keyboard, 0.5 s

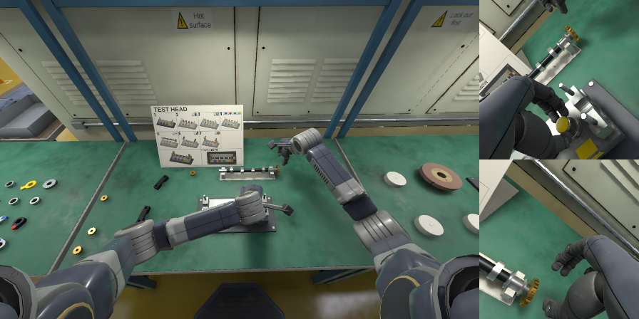R 190 585 516, 0 100 0, -4 0 100, 40, tips 15 19 124, 24 74 126, 6 74 125, -10 40 66, -21 39 60. L 57 622 311, -1 100 0, -15 0 -99, 19, tips 14 -30 124, 24 -64 125, 6 -63 126, -10 -43 56, -22 -42 51. Base. Camera 710, 0 75 66, 100 0 0

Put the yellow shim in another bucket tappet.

L> f6 s1 x15 ring 0 1 1 little 1 1 1
